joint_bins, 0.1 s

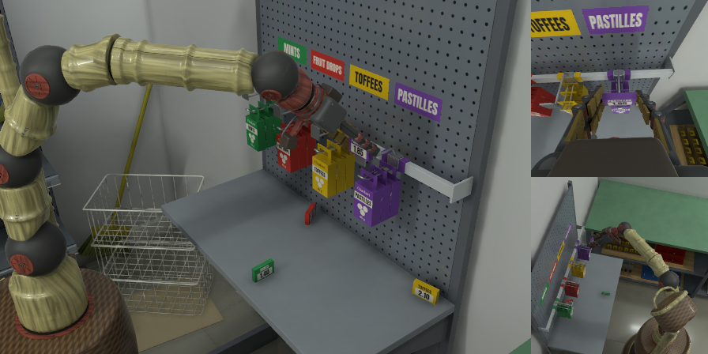R joints 9 1 24 69 38 55 -58, 745 35 399, 59 42 -68, 58 -81 0, 59. Torso joints 16. Base. Camera 603 -994 924, -4 86 -51, 100 3 -4

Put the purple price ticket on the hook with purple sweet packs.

128 128 129 129 129 127 127 103 128 128 128 128
